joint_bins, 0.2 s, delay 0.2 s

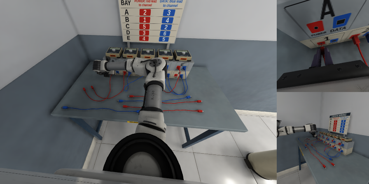R joints 13 99 -103 92 -123 72 89, 853 291 44, 65 0 -76, 1 -100 0, 12. Torso joints 607. Base. Head 5 50. Camera 247 7 544, 64 6 -76, 9 -100 0

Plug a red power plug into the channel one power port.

127 127 128 123 129 126 125 0 128 128 128 128 128 128
